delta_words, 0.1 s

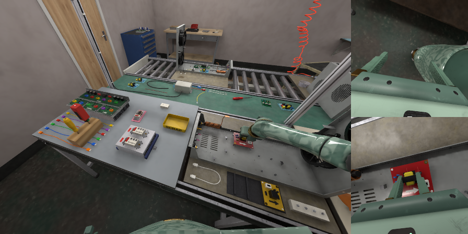R 435 607 434, 12 91 40, 95 1 -31, 33. L -328 797 -19, 9 92 37, 97 -1 -23, 110. Base. Head -2 45. Camera 1471, 0 71 71, 100 0 0

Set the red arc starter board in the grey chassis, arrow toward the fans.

R down 8 tipaway 0 close 33 L right 0 B500500500
